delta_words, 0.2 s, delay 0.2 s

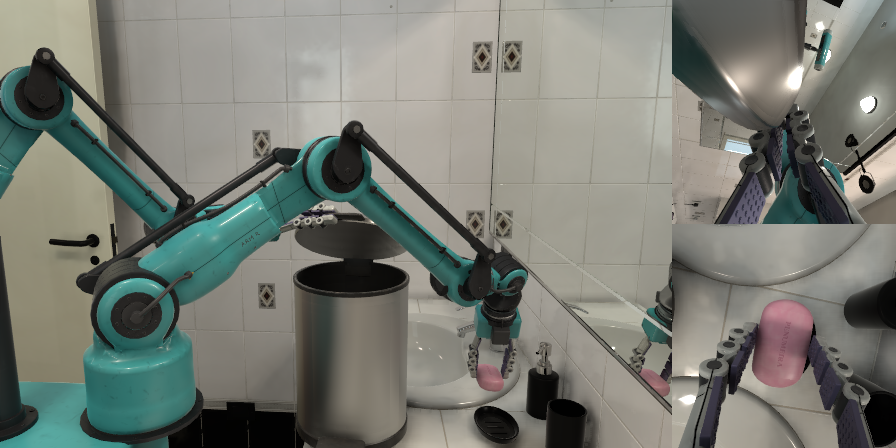R 327 515 1045, 4 93 36, 100 0 -9, 53. L -18 167 987, 92 -11 -37, 10 -85 52, 4. Camera 659, 0 18 98, 100 1 0

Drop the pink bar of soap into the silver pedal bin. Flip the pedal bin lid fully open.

R left 29 up 110 away 11 tipnear 1 cw 1 close 6 L right 12 up 71 away 68 tipnear 22 tipleft 4 close 4
